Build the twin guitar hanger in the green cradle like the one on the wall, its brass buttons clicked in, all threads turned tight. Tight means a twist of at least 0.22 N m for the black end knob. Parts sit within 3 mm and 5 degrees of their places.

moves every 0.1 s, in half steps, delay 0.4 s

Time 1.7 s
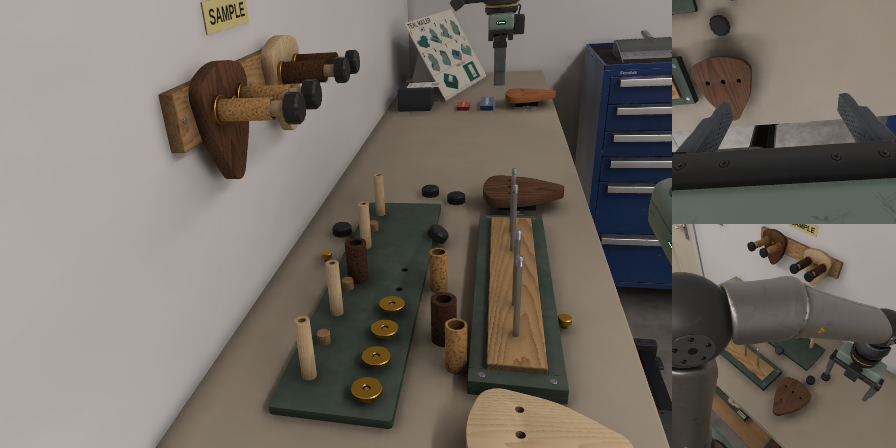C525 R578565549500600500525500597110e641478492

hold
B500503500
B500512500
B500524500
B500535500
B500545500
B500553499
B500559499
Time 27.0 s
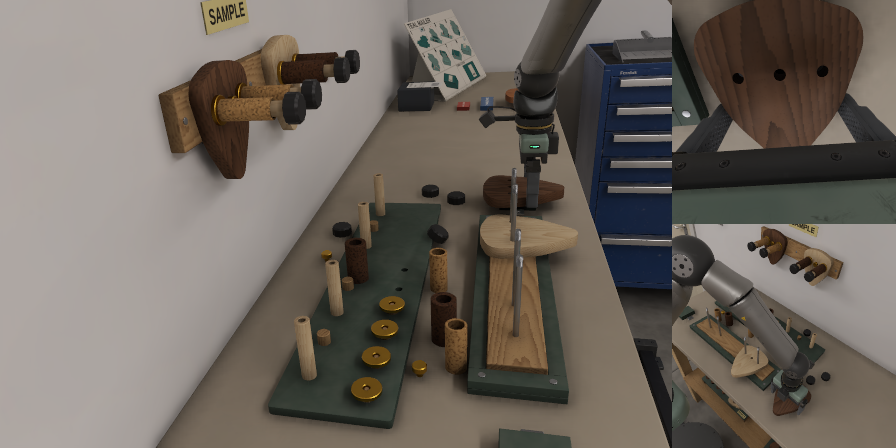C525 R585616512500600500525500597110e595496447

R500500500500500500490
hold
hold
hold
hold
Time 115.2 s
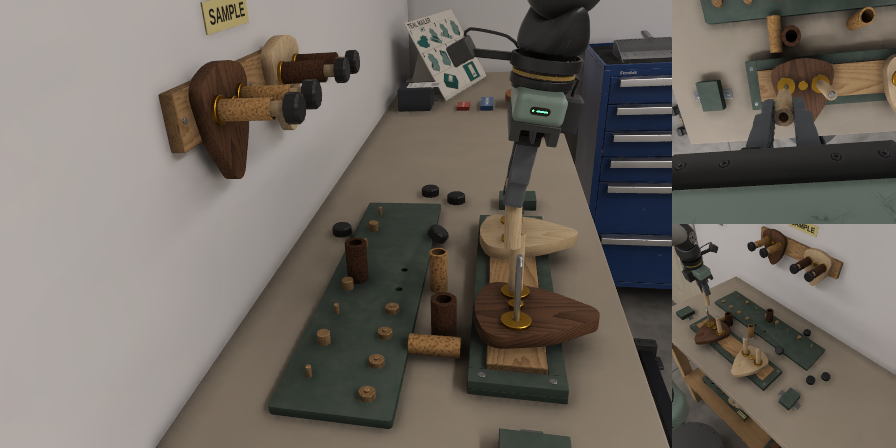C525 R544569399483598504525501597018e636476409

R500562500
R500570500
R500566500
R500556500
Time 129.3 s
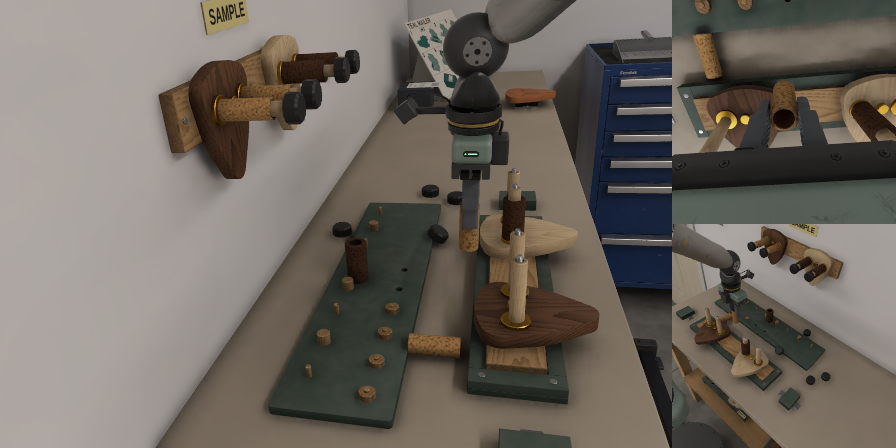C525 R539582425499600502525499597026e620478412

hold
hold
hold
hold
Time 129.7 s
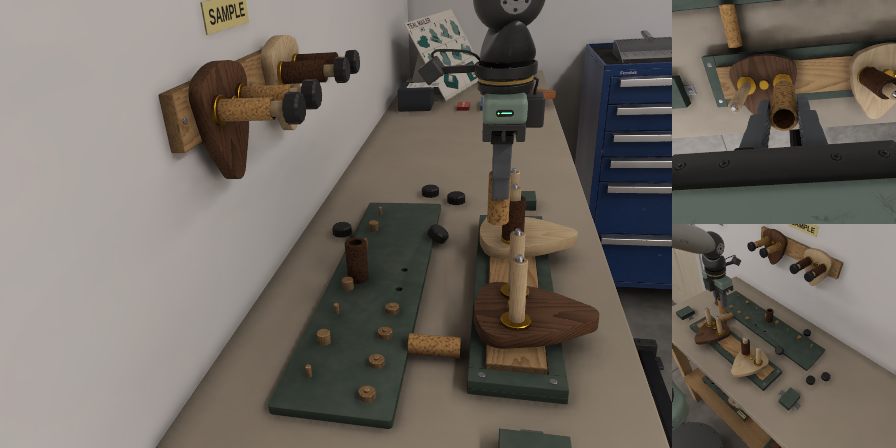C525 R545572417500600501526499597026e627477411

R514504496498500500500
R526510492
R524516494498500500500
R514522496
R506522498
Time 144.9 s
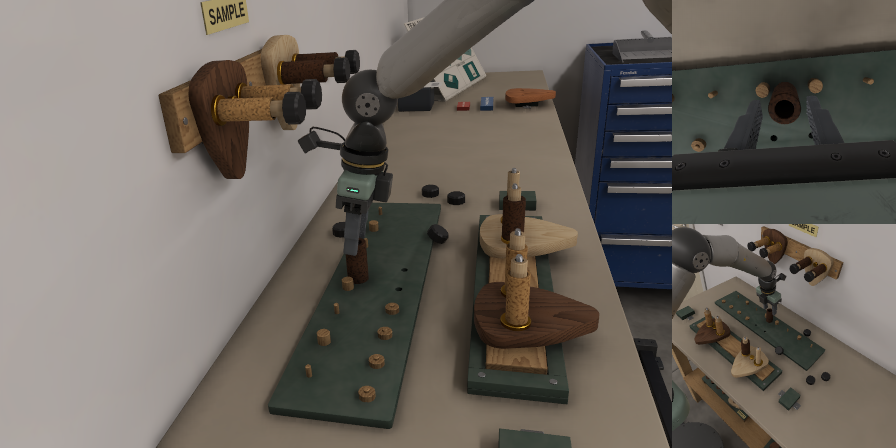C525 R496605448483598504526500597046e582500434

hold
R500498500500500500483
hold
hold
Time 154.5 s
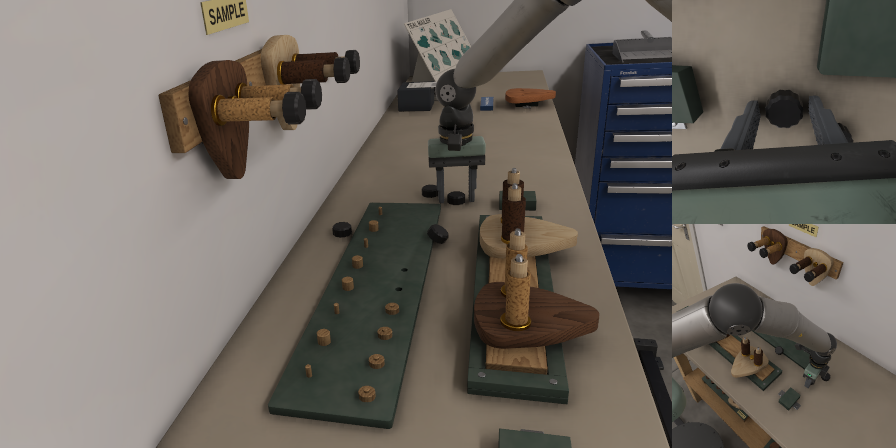C525 R550621525500600500401500513051e605505481

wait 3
R500494500
R502486496
R506466478500494500500
R513448458500488500500
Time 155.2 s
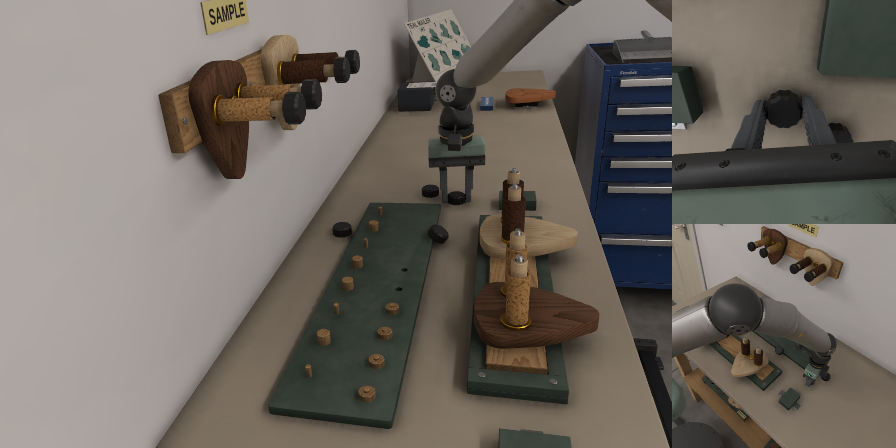C525 R550621525500600500401500513037e605505481

R519434438500482502500
R521430424498478502500
R521428418498476500500
R521428416498476498500
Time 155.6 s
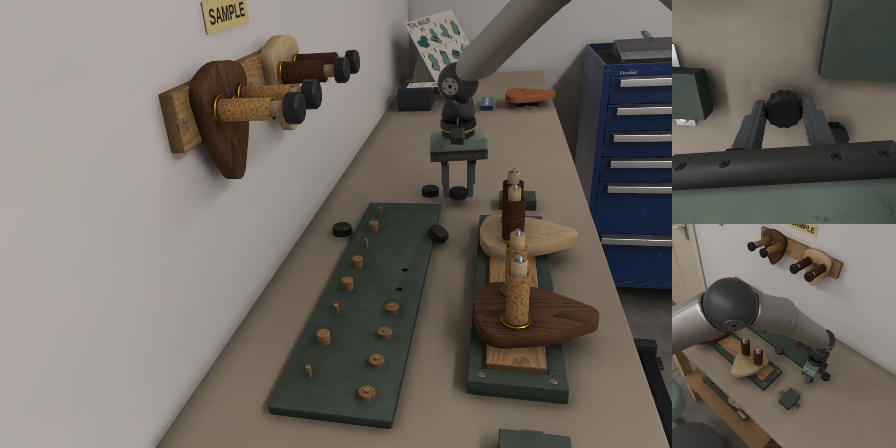C525 R552614520500600500400500508037e608499477

R521430416496476498500
R521432416496474500500
R521436412498472500500
R523440408498472500500
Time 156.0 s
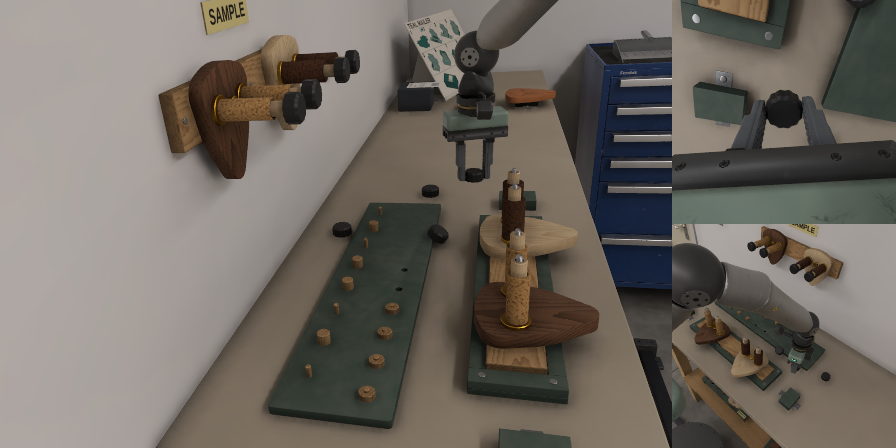C525 R557598502500600500400500491037e617483464

R525456408500472500500
R525476410500470498500
R519492430500474498500
R513502454502482498500
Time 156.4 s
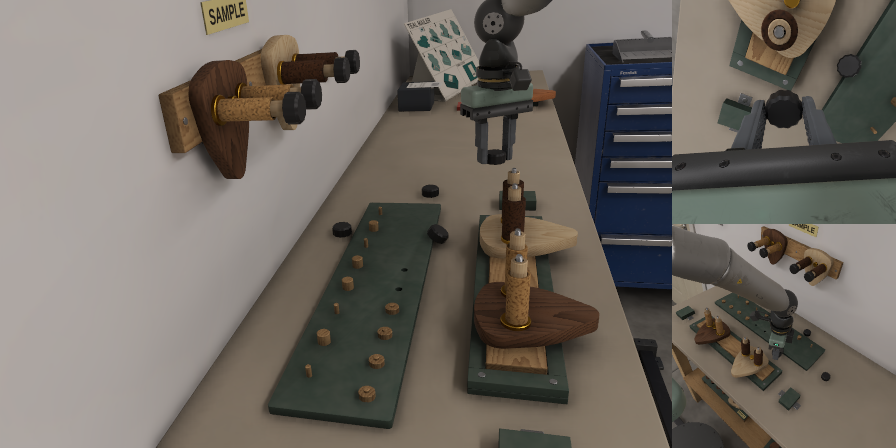C525 R562584483500600499404499470037e625472448

R506504478
R502500494500498500500
hold
hold
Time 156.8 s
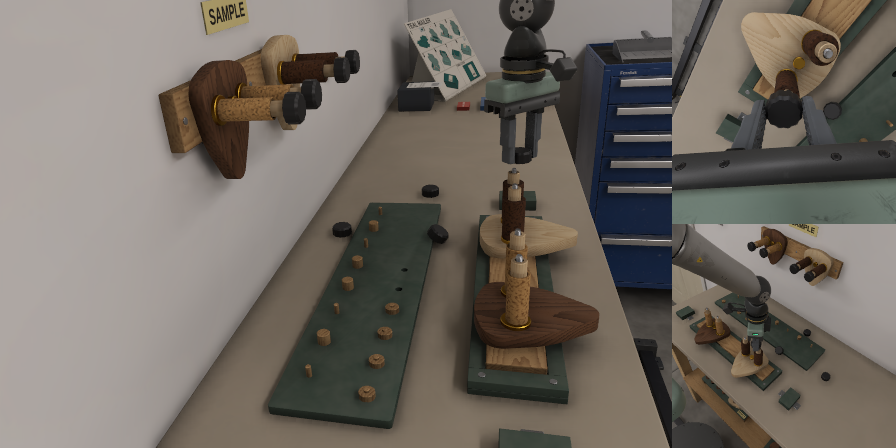C525 R566581468501600500412501453037e629467435

R492500512
R486502524
R488512524
R494518514502500502500
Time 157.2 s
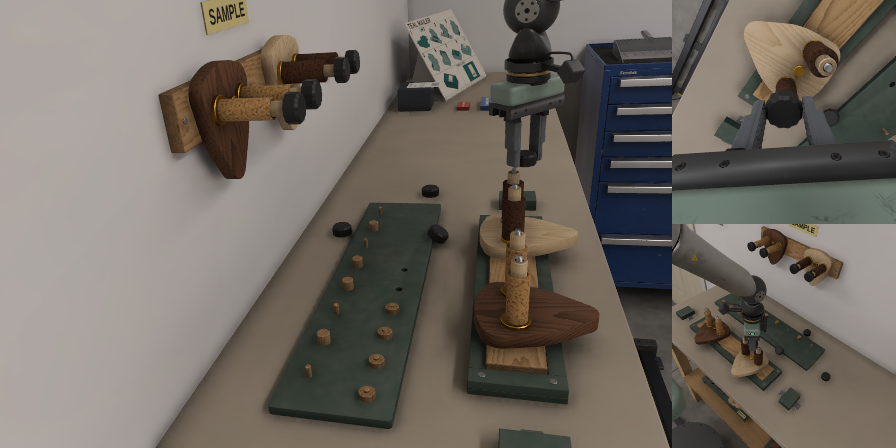C525 R567581467501600500412501452037e629466434

R496514506
R500508502
R502506502
R500506500
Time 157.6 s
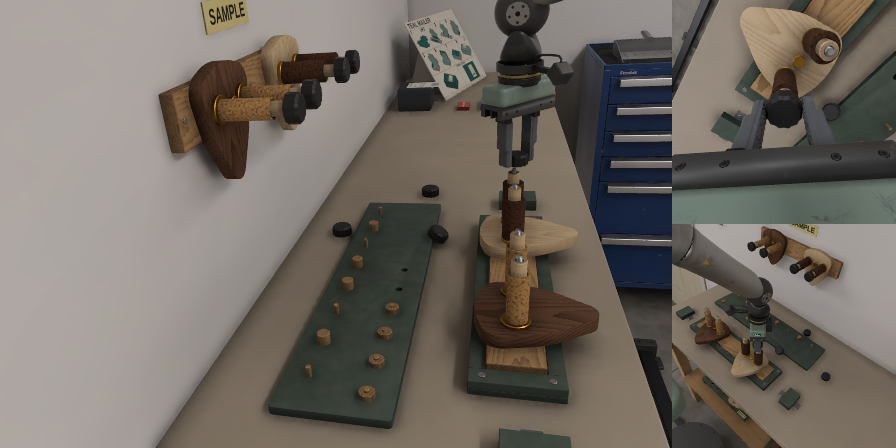C525 R564583471501600500412501452037e627468439

R500504500
hold
hold
R500502502500520500500
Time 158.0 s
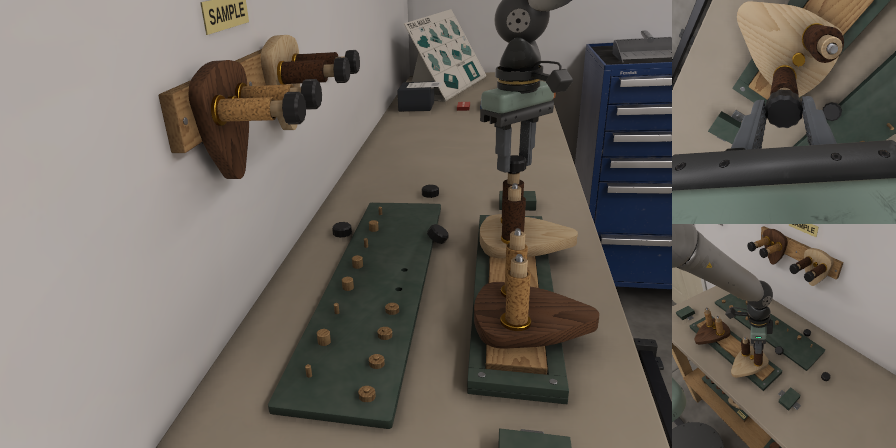C525 R564585471500600501412501452037e627469440

R500502500500546500500
R500502500500576500500
R500502500500602500500
R500502500500612498500
R500502500500612498500
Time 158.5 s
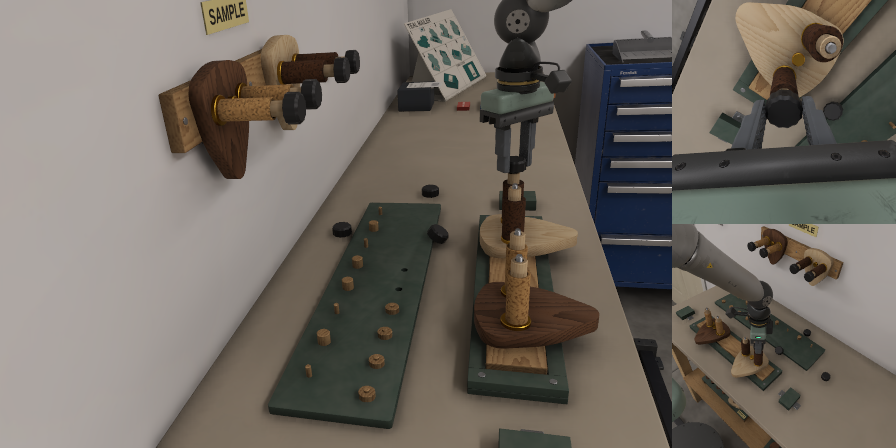C525 R564585471500600501407501462037e626468440

R502502500500612500500
R500502500500614500500
R500502500500614498500e494502498
R500502500500614500500
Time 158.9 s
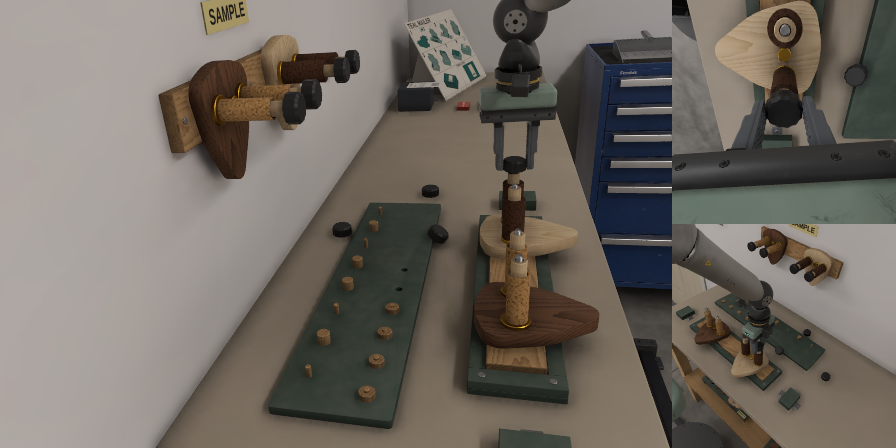C525 R564585471501600501407501536037e623468437

R500502502500612500500
R500502502500612500500
R500502502500612500500
R500502502500612500500
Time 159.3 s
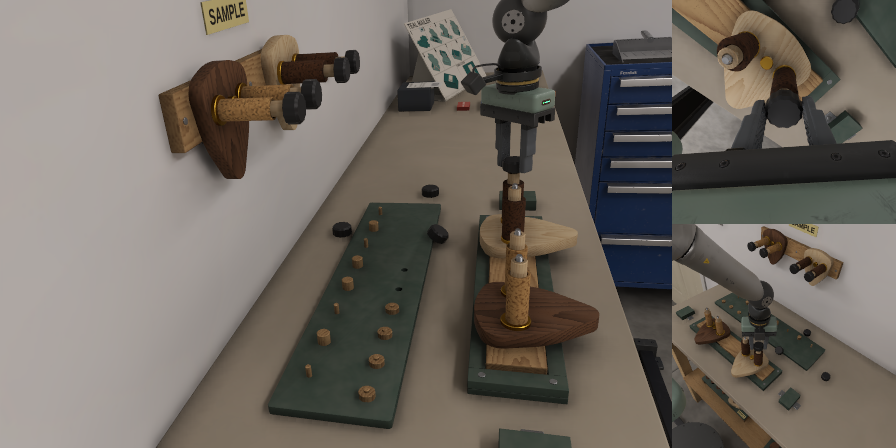C525 R564585471501600500467501594037e622468435

R500502502500614500500
R500502502500614500500
R500502502500614500500
R500502502500612500500
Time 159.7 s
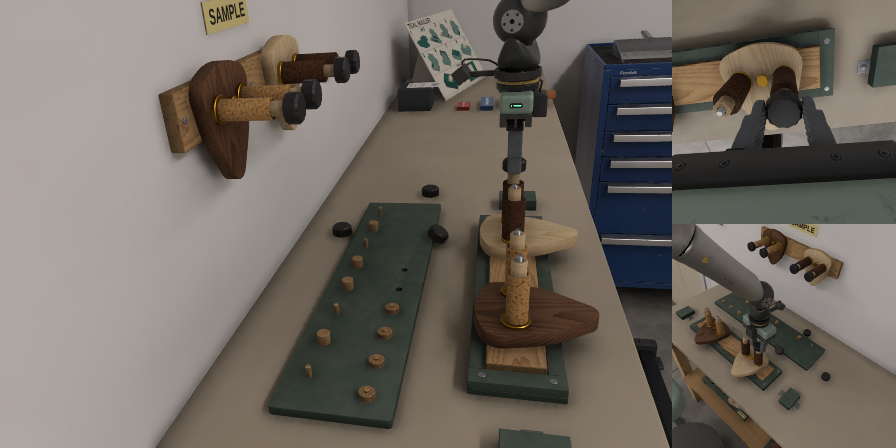C525 R564585471500600499549501587037e620468433

R500502502500612500500
R500502502500614500500
R500502502500614500500
R500502502500612500500
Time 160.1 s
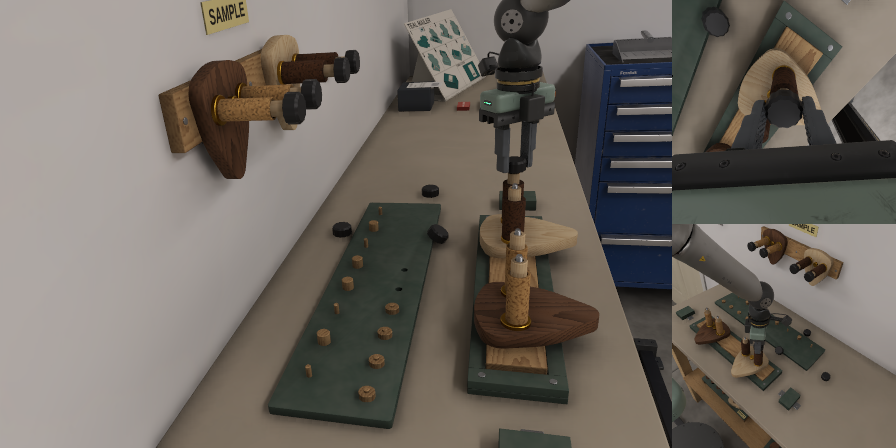C525 R564585471500600499598501519037e619468430

R500502502500612500500
R502502502500614500500
R502502502500614500500
R502502502500608500500e496500498
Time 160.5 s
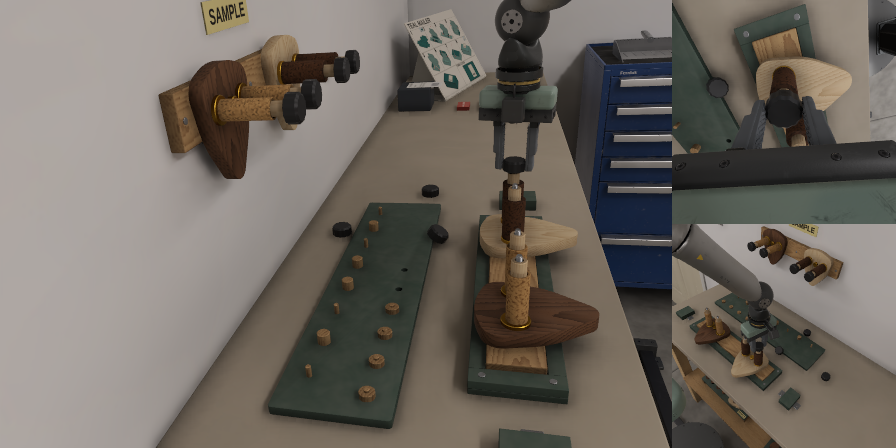C525 R564585471499600500579501438037e617467428

R502502502500590500500
R502502502500566500500
R502502502500536500500
R502502502500512500500
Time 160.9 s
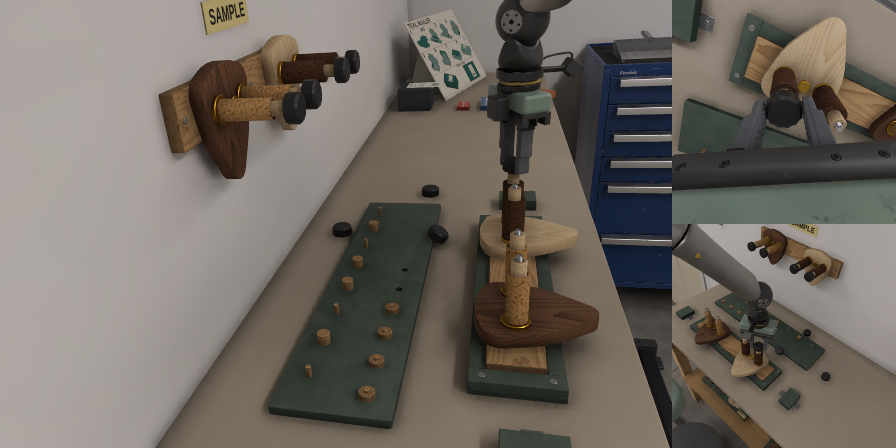C525 R564585471499600500505501400037e616467427

hold
hold
R502502502500478498510
R502502500498452498500
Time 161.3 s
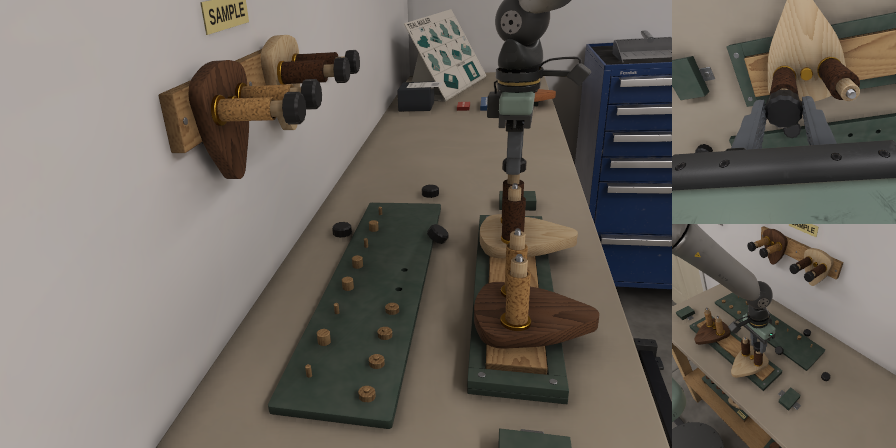C525 R564586471499600501464500407037e616467426

R500502500498424500500
R500500500500402500500
R500500500500392500500
R500500500500390500500
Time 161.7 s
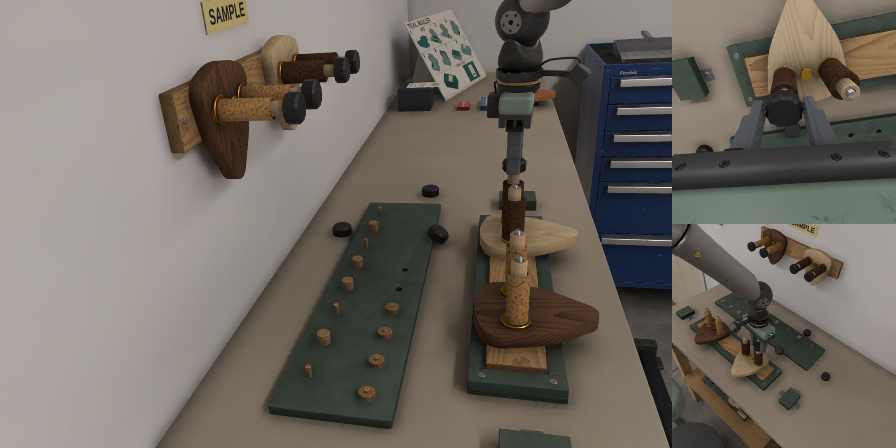C525 R564586472500600501475501403047e616468427

R500500500500390500500
R500500500500390500500
R500500500500390500500
R500500500500390500500
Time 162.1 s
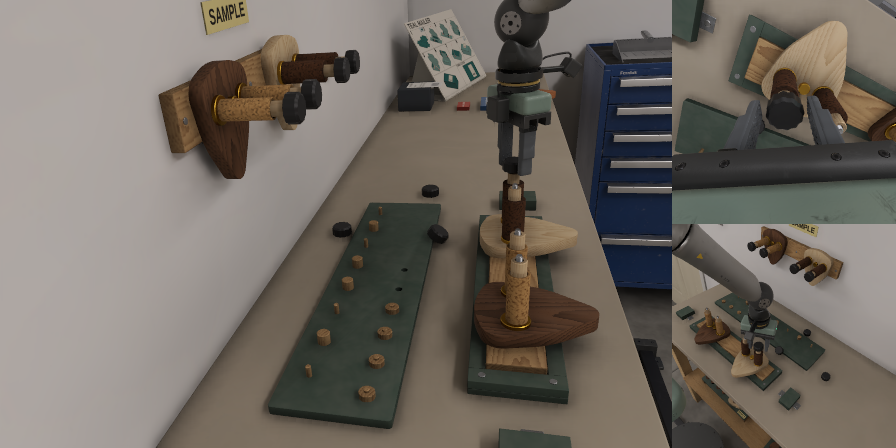C525 R564586472500600500547500412047e617467428

R500500500500390500500
R500500500500390500500
R500500500500390500500e510500514
R500500498500390500500
